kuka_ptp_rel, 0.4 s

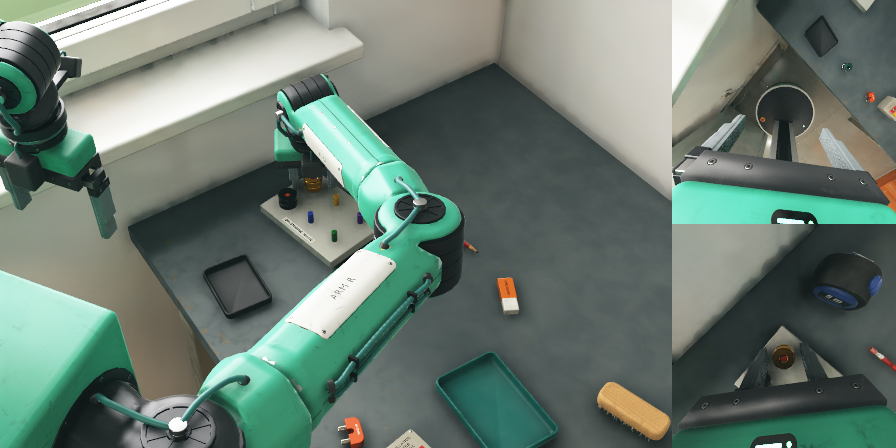R joints 80 13 -95 61 -101 66 -155, 763 -41 32, 22 11 -97, 44 -90 0, 46. L joints 155 21 -124 131 -39 58 -105, 340 72 319, 0 0 -100, 0 -100 0, 110. Torso joints 634. Camera -228 -544 1109, 62 29 -73, 40 -91 -2

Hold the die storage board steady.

R: PTP_REL {A1 2.08, A2 1.42, A3 0.54, A4 3.21, A5 0.92, A6 2.60, A7 1.73}
R: GRIP(46.6)
L: PTP_REL {A1 0.08, A2 -0.03, A3 0.07, A4 0.08, A5 0.04, A6 -0.03, A7 0.09}
